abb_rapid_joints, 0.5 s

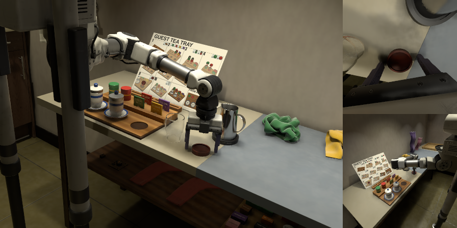R joints -26 82 104 118 103 82 -124, 584 -234 20, -1 0 -100, 50 -87 0, 90. Torso joints 681. Base. Camera -326 -719 611, 75 51 -42, 59 -80 7
MoveAbsJ [-25.6,82.1,103.7,117.5,103.1,81.7,-123.6], vmax, fine, tool0;
g_MoveTo 90.1;
Set_torso [681.1];
Set_base [0.0,0.0,0.0];

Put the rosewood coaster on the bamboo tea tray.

MoveAbsJ [-25.6,82.0,103.8,117.5,103.3,81.6,-123.7], vmax, fine, tool0;
g_MoveTo 52.5;
